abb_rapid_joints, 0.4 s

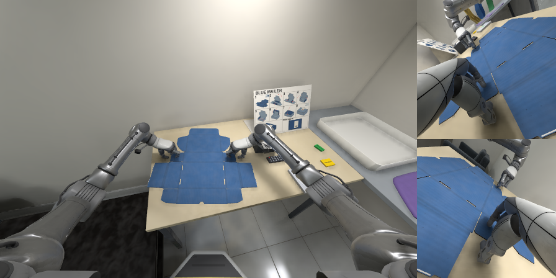R joints 36 32 -30 81 86 -74 -62, 637 -151 6, 0 17 -99, 0 99 17, 23, tips 15 23 121, 17 78 124, 7 47 80, -11 43 72. L joints 33 33 -21 79 85 -81 -68, 636 214 6, 1 -17 -99, 0 99 -17, 22, tips 15 -24 121, 17 -77 123, 7 -47 80, -11 -43 71. Torso joints 764. Base. Head 0 45. Camera 134 0 666, 71 0 -71, 0 -100 0
T_ROB_R: MoveAbsJ [36.2,32.0,-30.0,81.1,85.7,-74.4,-62.4], vmax, fine, tool0;
T_ROB_R: g_MoveTo 22.9;
T_ROB_R: Set_thumb [15.3,23.3,121.1];
T_ROB_R: Set_index [17.0,77.7,123.9];
T_ROB_R: Set_middle [6.6,47.0,80.0];
T_ROB_R: Set_ring [-10.7,43.5,71.8];
T_ROB_L: MoveAbsJ [33.3,32.9,-21.4,78.9,84.9,-81.3,-68.4], vmax, fine, tool0;
T_ROB_L: g_MoveTo 22.4;
T_ROB_L: Set_thumb [15.4,-23.5,120.8];
T_ROB_L: Set_index [17.1,-77.2,123.4];
T_ROB_L: Set_middle [6.6,-47.0,80.4];
T_ROB_L: Set_ring [-10.6,-43.4,70.8];
Set_torso [764.4];
Set_base [0.0,0.0,0.0];
Set_head [0.0,45.0];

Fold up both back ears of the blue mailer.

T_ROB_R: MoveAbsJ [36.2,31.6,-30.1,81.6,85.6,-74.2,-61.8], vmax, fine, tool0;
T_ROB_R: g_MoveTo 21.9;
T_ROB_R: Set_thumb [15.3,24.1,123.1];
T_ROB_R: Set_index [16.3,77.8,123.9];
T_ROB_R: Set_middle [6.7,47.0,80.5];
T_ROB_R: Set_ring [-10.7,44.2,71.3];
T_ROB_L: MoveAbsJ [33.1,32.5,-21.5,79.7,84.9,-81.1,-67.7], vmax, fine, tool0;
T_ROB_L: g_MoveTo 21.9;
T_ROB_L: Set_thumb [15.4,-24.5,123.9];
T_ROB_L: Set_index [17.0,-77.9,123.5];
T_ROB_L: Set_middle [6.6,-47.0,79.5];
T_ROB_L: Set_ring [-10.6,-43.5,71.5];
Set_torso [763.5];
Set_base [0.1,0.1,0.0];
